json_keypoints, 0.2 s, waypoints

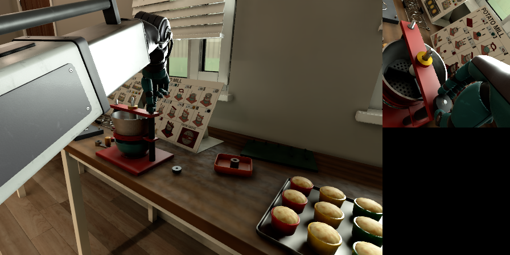R 678 240 199, 0 1 -100, 80 60 0, 22, tips 13 29 122, 24 65 123, 6 67 123, -8 29 71, -16 30 61. Base. Camera 229 -182 331, 81 49 -30, 53 -85 4
{"arm": {"points": [679.0, 238.6, 318.7, 661.8, 227.2, 198.6, 695.0, 252.4, 198.7], "thumb": [12.6, 29.1, 121.5], "index": [23.6, 64.9, 122.9], "middle": [6.5, 66.8, 123.2], "ring": [-8.0, 29.3, 70.6], "little": [-16.4, 29.9, 61.3]}, "base": [0.0, 0.0, 0.000]}

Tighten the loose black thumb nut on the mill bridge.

{"arm": {"points": [678.7, 238.3, 317.5, 666.1, 237.0, 197.5, 691.4, 242.0, 197.6], "thumb": [18.6, 47.1, 115.5], "index": [22.5, 55.9, 120.8], "middle": [5.3, 55.7, 119.1], "ring": [-8.0, 28.3, 66.6], "little": [-15.6, 29.8, 59.7]}, "base": [-0.1, -0.1, 0.000]}
